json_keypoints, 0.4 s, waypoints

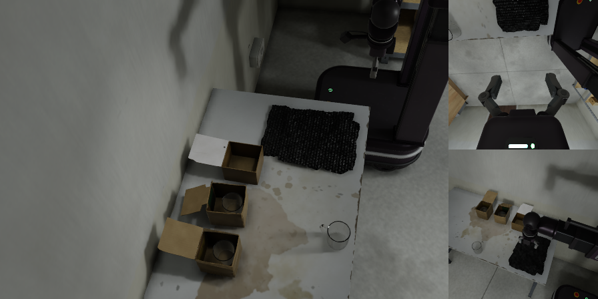R 62 576 1143, 0 0 -100, 0 -100 0, 70. Camera 133 1570 2205, 23 -51 -83, -96 -24 -12
{"arm": {"points": [62.4, 575.7, 1263.5, 62.4, 620.6, 1143.5, 62.4, 530.8, 1143.5]}}

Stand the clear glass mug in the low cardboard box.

{"arm": {"points": [63.3, 576.0, 1159.3, 63.4, 621.0, 1039.3, 63.4, 531.0, 1039.3]}}
